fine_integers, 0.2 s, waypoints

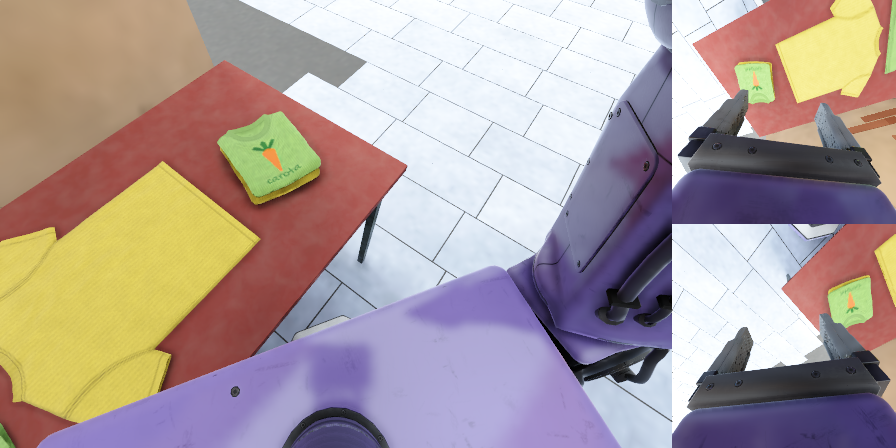R 442 -339 473, 0 0 -100, 0 100 0, 94. L 438 110 542, 0 0 -100, 0 100 0, 94. Base. Head -20 64. Camera 108 -22 586, 41 -15 -90, -34 -94 0
44171,-33856,47324,-9,31416,19,9400,43814,10970,54225,-9,31408,8,9400,0,0,0,-3480,11161

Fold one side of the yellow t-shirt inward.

44195,-33789,47311,-9,31415,6,9400,43853,11052,54215,-12,31407,0,9400,-2,0,1213,-3479,11159
